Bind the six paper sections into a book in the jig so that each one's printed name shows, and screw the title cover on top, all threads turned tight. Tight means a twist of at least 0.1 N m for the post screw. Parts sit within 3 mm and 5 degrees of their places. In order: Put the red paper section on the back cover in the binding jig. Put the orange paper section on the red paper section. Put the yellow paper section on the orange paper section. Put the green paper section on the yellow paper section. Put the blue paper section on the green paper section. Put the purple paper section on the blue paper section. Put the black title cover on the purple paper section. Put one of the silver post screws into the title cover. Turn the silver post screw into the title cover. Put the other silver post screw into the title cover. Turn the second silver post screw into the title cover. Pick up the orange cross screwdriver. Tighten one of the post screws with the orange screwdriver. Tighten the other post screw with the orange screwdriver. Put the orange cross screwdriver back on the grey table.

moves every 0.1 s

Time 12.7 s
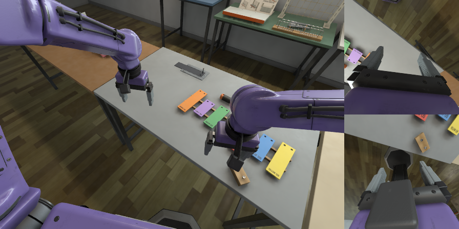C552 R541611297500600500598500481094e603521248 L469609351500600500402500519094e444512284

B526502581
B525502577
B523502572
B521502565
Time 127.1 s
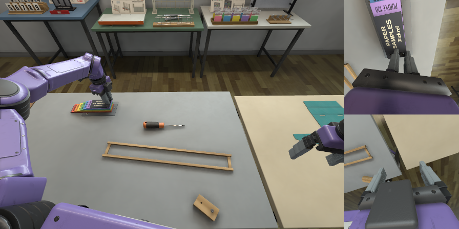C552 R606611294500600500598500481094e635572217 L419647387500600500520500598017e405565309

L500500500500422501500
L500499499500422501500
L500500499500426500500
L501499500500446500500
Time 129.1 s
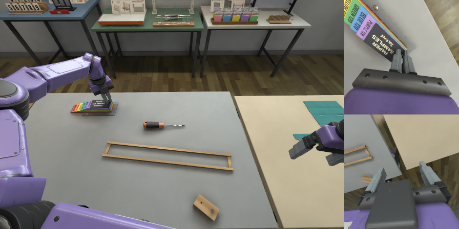C552 R606611294500600500598500481094e635572217 L418647387499600500586500551009e404565308

L502501500499580499500
L502501500499580499500
L502501500500580499500
L502501500500580499500
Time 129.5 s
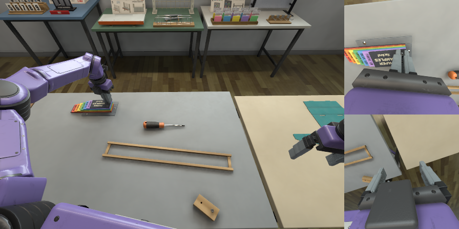C552 R606611294500600500598500481094e635572217 L418647387499600500594500465009e404566309

L502501500500580499500
L502501499500580500500
L502501499499580500500
L502501499499580500500
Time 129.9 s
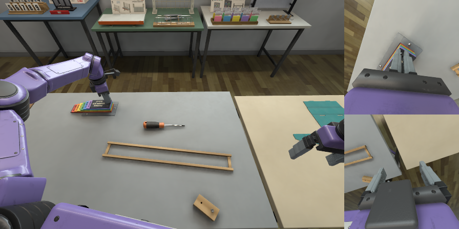C552 R606611294500600500598500481094e636572217 L418647387499600500531501405009e404566308

L502501499499580499500
L502501499499580499500
L502501499499576499500
L502501499500555500500
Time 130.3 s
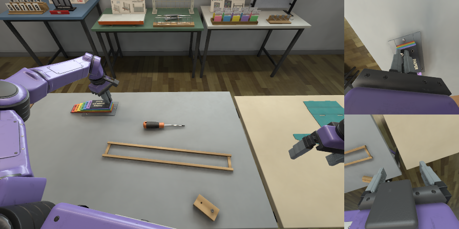C552 R606611294500600500598500481094e635572217 L418647387500600500446500416009e404566309

L502501499500531500500
hold
hold
hold
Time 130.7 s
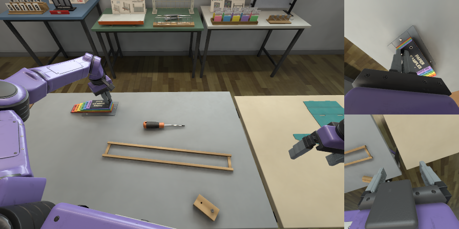C552 R606611294500600500598500481094e635572217 L418647387499600501426500433009e404566308

hold
L502501499499501499510
L502501499499501499509
hold
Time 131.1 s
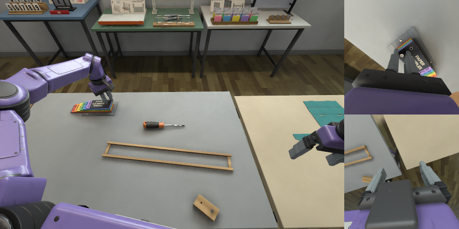C552 R606611294500600500598500481094e635572217 L419647387500600500425500433018e404566308

hold
L500499500
L500497500
L500494500
L500490500
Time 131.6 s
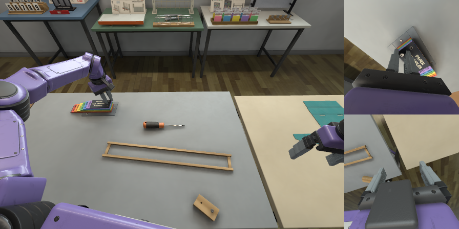C552 R606611294500600500598500481094e635572217 L419646387500600500425500434018e404566308

L501488498500500500508
L504487496
L510490490500499500500
L517493482500498500500
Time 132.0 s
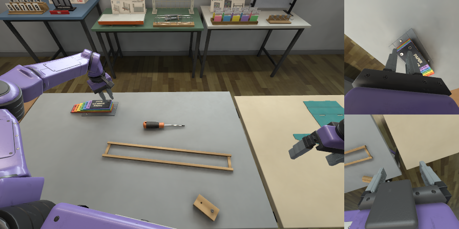C552 R606611294500600500598500481094e635572217 L420643386500600500425500434026e402564307

L526497471500497500500
L536499461500496500500
L546500452500495500500
L554500444500494500500
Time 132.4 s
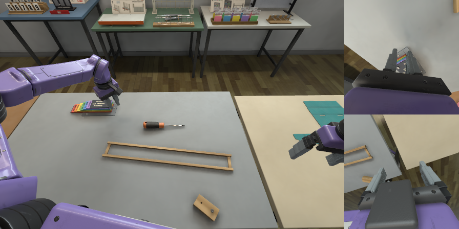C552 R606611294500600500598500481094e635572217 L433642372500600500429500430026e397560302

L559499438499493500500
L562499435499493500500
L563500433499493500500
L564500433499493500500
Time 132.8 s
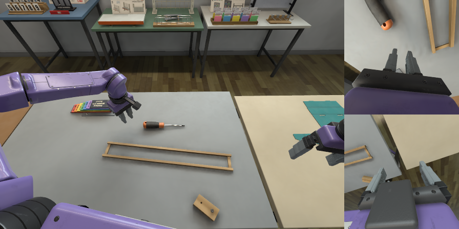C552 R606611294500600500598500481094e635572217 L453642351499600500435500424026e394557299

L564500433500493500500
L563500433500493499500
L563500433499493499500
L563501433499493499500
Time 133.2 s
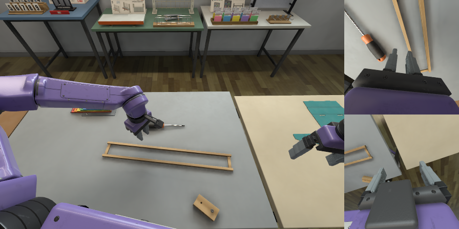C552 R606611294500600500598500481094e635572217 L474642329499600501441500419026e399555303

L564500433499492500500
L564501433499492500500
L564500433499493499500
L564501433499493499500
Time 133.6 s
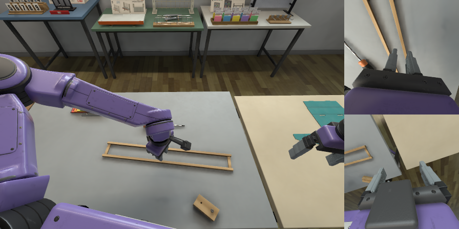C552 R606611294500600500598500481094e635572217 L492642310499600500447500415026e416553311

L565500433500493499500
L565500433500493499500
L564500433499493499500
L562500435499493499500
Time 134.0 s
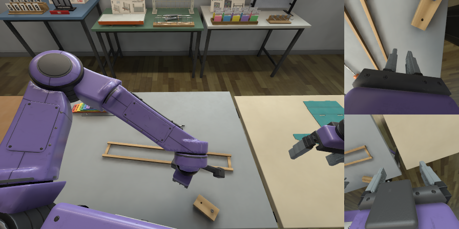C552 R606611294500600500598500481094e635572217 L515642286499600501455500411026e441554317

L557500440499494499500
L550500447499495499500
L541501456499496499500
L532502467499496499500
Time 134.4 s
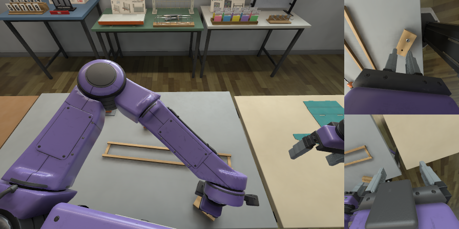C552 R605611294500600500598500481094e635572217 L530642269499600500460500408026e464558314

L522504478
L513506487
L506506494
L502505498500500499500
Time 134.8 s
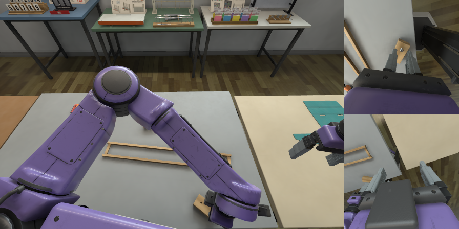C552 R606611294500600500598500481094e635572217 L535644265499600500462499407026e472560312

hold
L500502500
hold
hold
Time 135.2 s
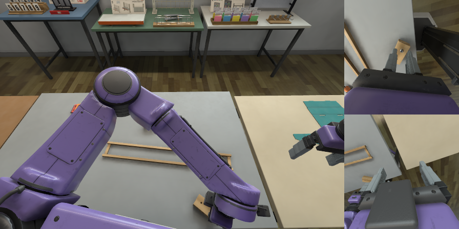C552 R606611294500600500598500481094e635572217 L535645265500600500462500407026e472561312

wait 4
L500502500
L499505500
L499510500
L499514499
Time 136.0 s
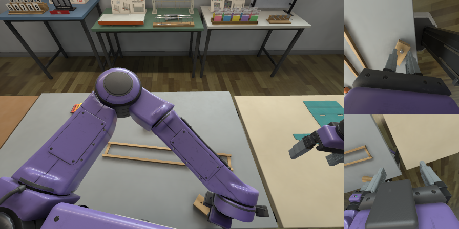C552 R606611294500600500598500481094e635572217 L535647265500600500462500407026e472561312

L499514499
L499511500
L500506500
L500503500500500500474
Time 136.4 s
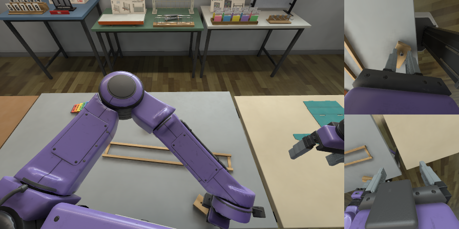C552 R606611294500600500598500481094e635572217 L535650264500600500462500407026e473564312

hold
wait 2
L500499500
L500496500
L500490500
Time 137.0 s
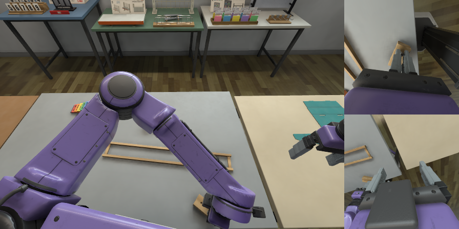C552 R606611294500600500598500481094e635572217 L535650264500600500462500407009e473564312

L500482500
L499475500
L498475502500498500500
L495480504500495500500
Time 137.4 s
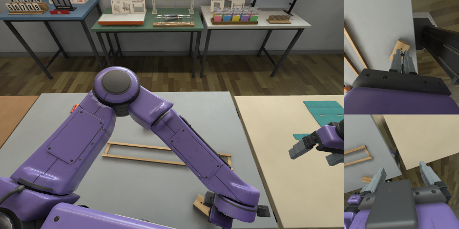C552 R606611294500600500598500481094e635572217 L535643265500600500462500407009e471560312

L490488511500489500500
L483494518500481500500
L472498529500470500500
L462500538500459501500
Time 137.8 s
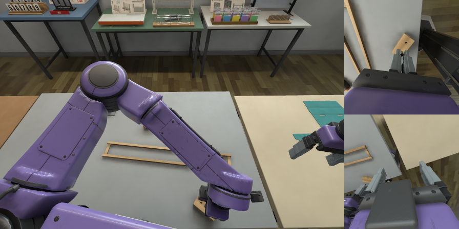C552 R605611294500600500598500481094e635572217 L530640270500600500480500402009e464559315

L452500548500449501500
L445501555500441501500
L440501560500435501500
L438500563500432501500
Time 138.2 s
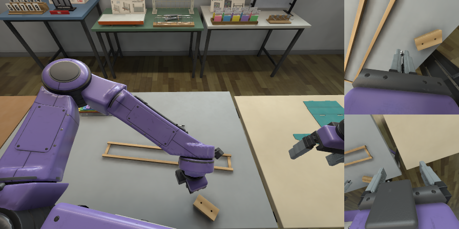C552 R606611294500600500598500481094e635572217 L513640287500600499542499409009e439560318

L436500564501431501500
L436500564501431501500
L436500564501430501500
L436500565500430501500
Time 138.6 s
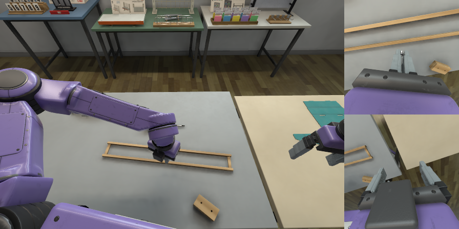C552 R606611294500600500598500481094e635572217 L493640308501600500594499466009e412563312

L436500565500430501500
L436500565500431501500
L436500565500431501500
L436500565500430501500
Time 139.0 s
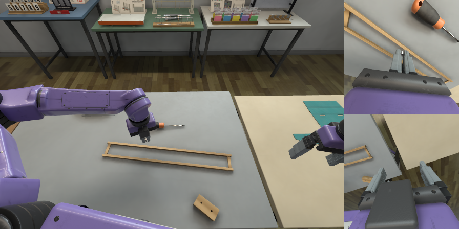C552 R606611294500600500598500481094e635572217 L472640329501600499590500543009e395566302

L435501565500430501500
L435501565500430502500
L436500566501431502500
L436499566501431501500
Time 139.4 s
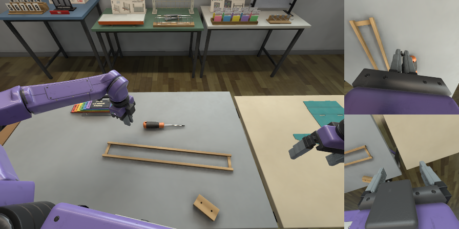C552 R606611294500600500598500481094e635572217 L451640350500600499532501595009e389568297

L438499564501432501500
L440500561501435501500
L447501554501442501500
L454502547501450501500
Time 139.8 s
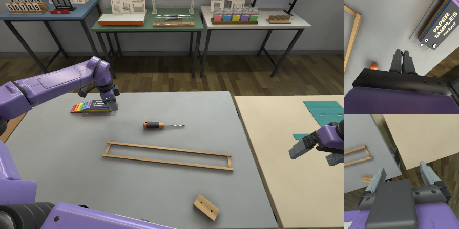C552 R606611294500600500598500481094e635572217 L431640370500600499459501591009e391569299

L465504537501461501500
L475505528501472500500
L485506517501483500500
L492504510501491500500
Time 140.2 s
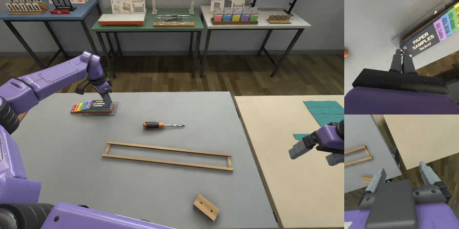C552 R606611294500600500598500481094e635572217 L421642380500600500428500569009e395571302

L497503504
hold
hold
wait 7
L499500499
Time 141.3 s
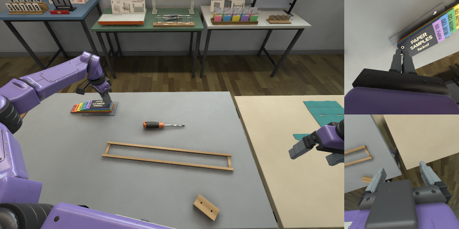C552 R606611294500600500598500481094e635572217 L420643381500600500426500567009e395571303

L498500498
L496501496
L495501495
L495502495
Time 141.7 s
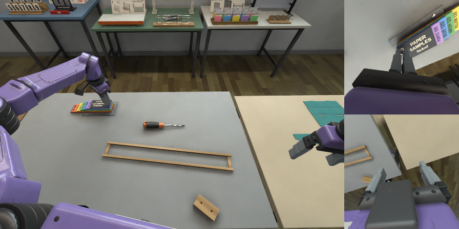C552 R606611294500600500598500481094e635572217 L419643380500600500426500567009e394572302

L496501496
L497502497
L498503498
L499503500
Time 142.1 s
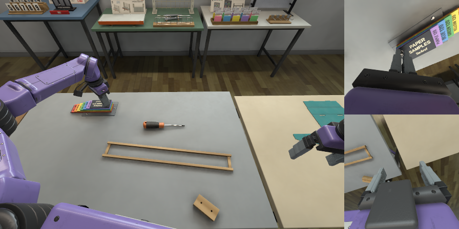C552 R606611294500600500598500481094e635572217 L418644379500600500426500567009e393572301

hold
hold
L501500501
L501500500
L501500499
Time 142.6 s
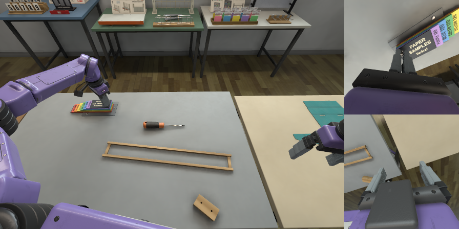C552 R606611294500600500598500481094e635572217 L418644380500600500426500567009e393572301

L500500499
hold
L500501500
hold
hold
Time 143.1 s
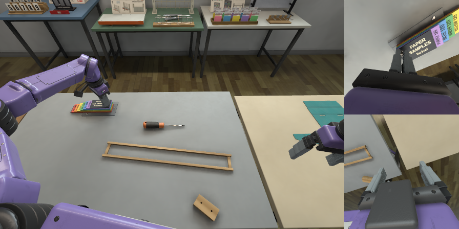C552 R606611294500600500598500481094e635572217 L418644379500600500426500567009e393572301

hold
L500502500
L500504500
L500505500
L500505500
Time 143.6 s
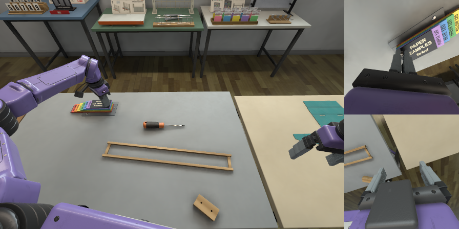C552 R606611294500600500598500481094e635572217 L418645380500600500426500567009e393572301

L500505500
L500504500500504500500
L500502500500524500500
L500501500500549500500e499502499
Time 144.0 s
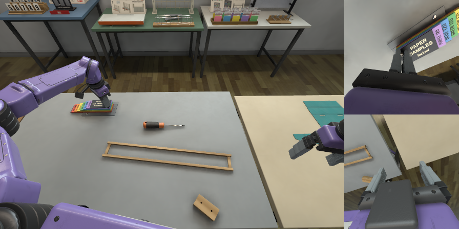C552 R606611294500600500598500481094e635572217 L418647380500600500430500572009e394573302

L500501500499568500500
L500501500499575500500
L500501500500577500500
L500501500500578500500
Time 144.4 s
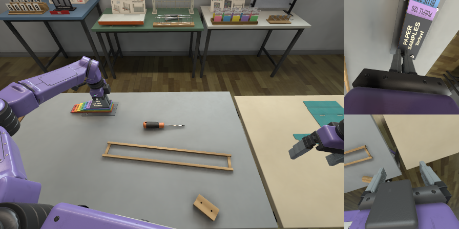C552 R606611294500600500598500481094e635572217 L418647380500600500502500600009e394573302

L500501500500579500500
L500501500500579500500
L500501500500579500500
L500501500500578500500
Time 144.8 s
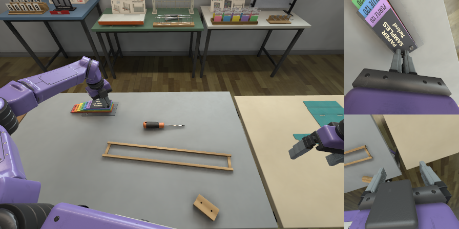C552 R606611294500600500598500481094e635572217 L418647380500600500580500560009e394571302

L500501500500578500500
L500501500500578500500
L500501500500579500500
L500501500499579500500
